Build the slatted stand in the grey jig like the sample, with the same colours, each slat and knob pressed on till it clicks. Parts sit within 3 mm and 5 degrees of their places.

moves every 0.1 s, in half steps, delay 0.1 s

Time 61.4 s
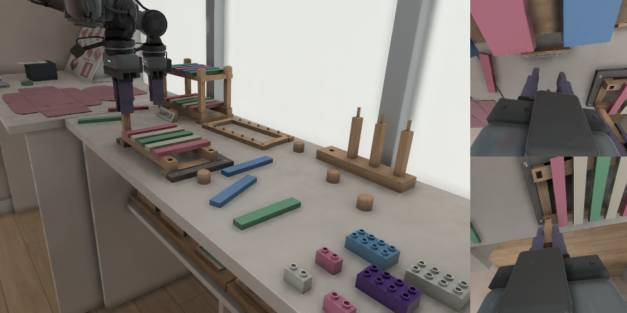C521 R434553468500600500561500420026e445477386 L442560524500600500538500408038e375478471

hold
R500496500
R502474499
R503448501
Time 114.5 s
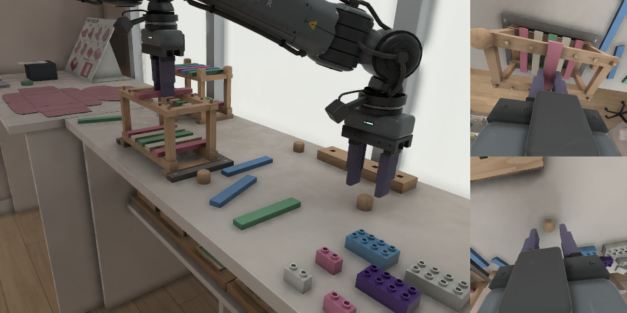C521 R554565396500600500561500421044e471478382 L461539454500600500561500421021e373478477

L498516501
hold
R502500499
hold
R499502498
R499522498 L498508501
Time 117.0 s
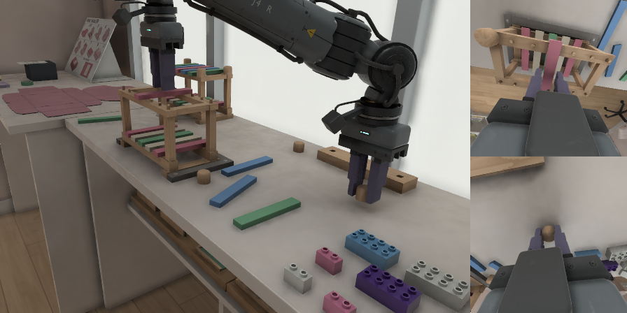C521 R552565396500600500561500421025e466479381 L459533455501600500560500420028e369478477

R409456531 L431490574501506502500
R405464532 L431498575500508500500
R407466531 L433502575500508500500
R405466532 L431508575500508500500
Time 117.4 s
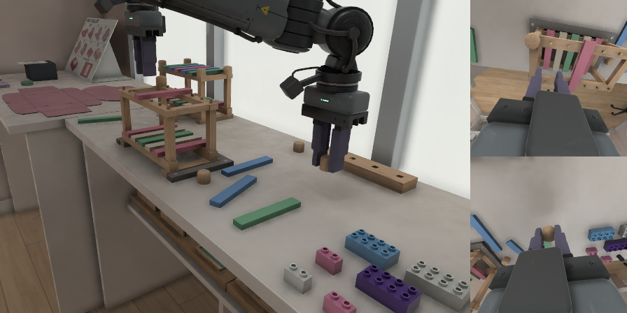C521 R533556403500600500561500421025e448478375 L445531471500600499556499417038e352473472

R403466533 L433522575500508500500
R407466531 L437538569502508499500
R407466531 L441550567503508501500
R408466533 L443554566501506502500
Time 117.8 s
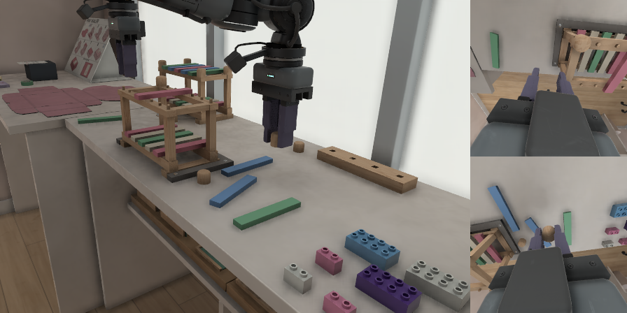C521 R512548410500600500561500421025e437475362 L430537487500600500550499414038e345468457

R408466533 L443554566500506500500
R409466531 L442554565502508499500
R408466533 L442554565502508499500e523506486
R407466536 L443554566500508500500e524510501
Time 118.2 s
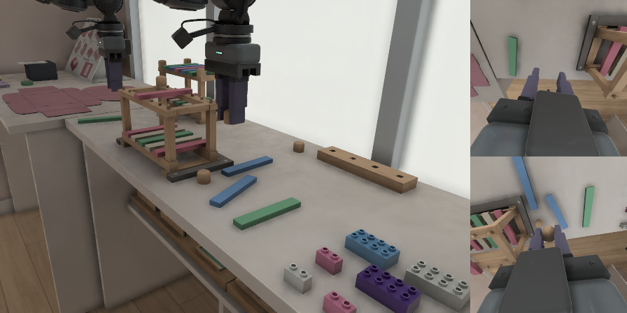C521 R492540417500600500561500421025e443471344 L417549502500600500545500411038e351468448

R408464535 L442554565500508500500e522514512
R413468531 L445552561500508500500e515514522
R432482523 L454542551e509512527
R454496519 L466530540502504499500e504508524
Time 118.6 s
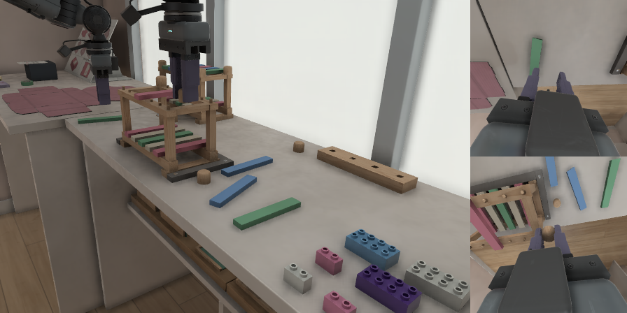C521 R472533424500600500561499421025e463470338 L405561515500600499540499408038e356471452

R476508510 L481522523e498504516
R494516502 L494514507501500502500
L499506498
R501504502
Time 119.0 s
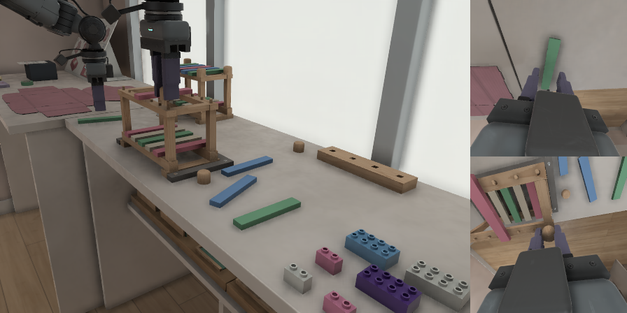C521 R467535425500600500561500421025e462471339 L401565519500600500539500408038e355471454

hold
hold
hold
R502504499
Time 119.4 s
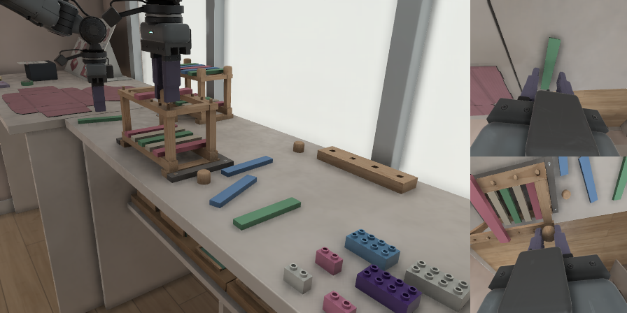C521 R467535425500600500561500421025e462471339 L401565519500600500539500408038e355471454

R503508501
R501510502
R500510500
R499512498
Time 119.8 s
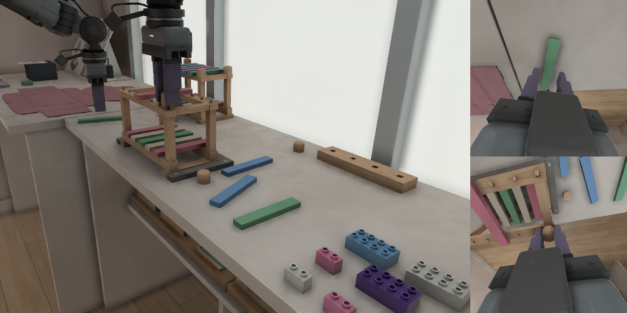C521 R467537426500600500561500421025e460471340 L401565519500600500539500408038e355471454

R499518498
R500516500
R500514500
hold
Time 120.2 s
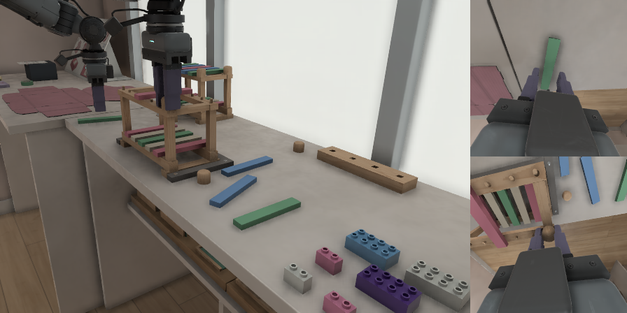C521 R467539426500600500561500421025e457471340 L401565519500600500539500408038e355471454

hold
hold
R499508498
R499502498500500500510
R500502500500500500507
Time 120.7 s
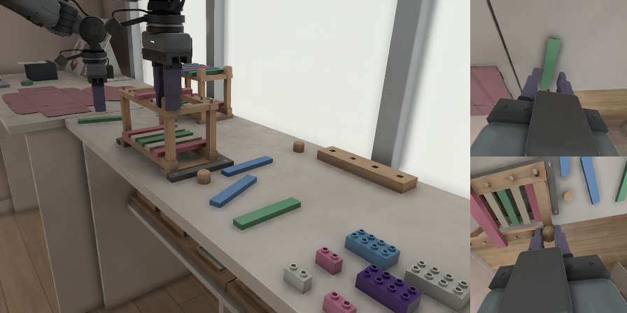C521 R467539426500600500561500421025e457471340 L401565519500600500539500408038e355471454

R500502500 L500500500
hold
hold
hold
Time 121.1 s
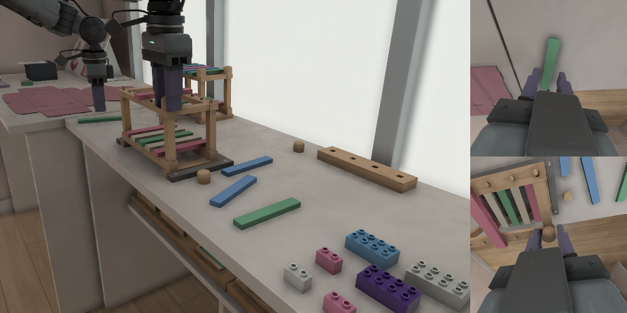C521 R467539426500600500561500421032e457471340 L401565519500600500539500408038e355471454

R500494500
R500472500
R504446498
R518428491500496500500e571490488
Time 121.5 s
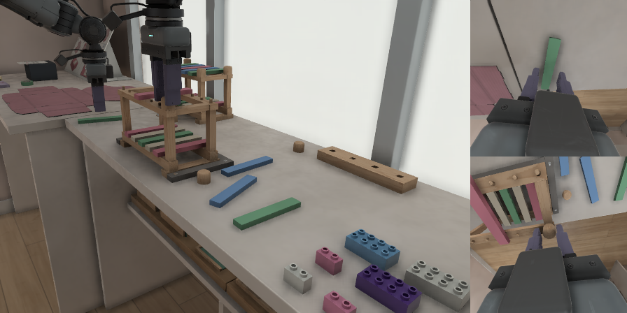C521 R468533425500600500561500421032e464471339 L401565519500600500539500408038e355471454

R534430482500492500506
R555476471500486500500
R571530462500478500500
R570562459498476501500
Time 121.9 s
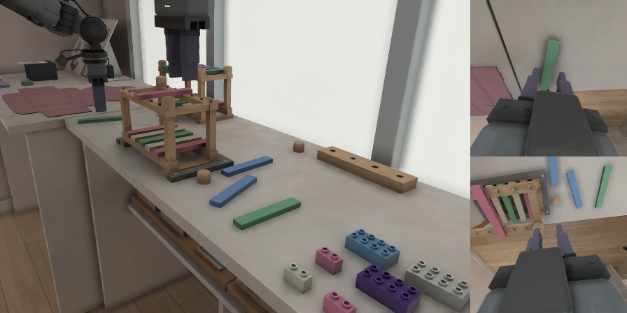C521 R479527420500600501569501428032e460469335 L401565519500600500539500408038e355471454

R570576459497478499500
R570582459499478498500
R563586459499476498500
R550594464497480499500
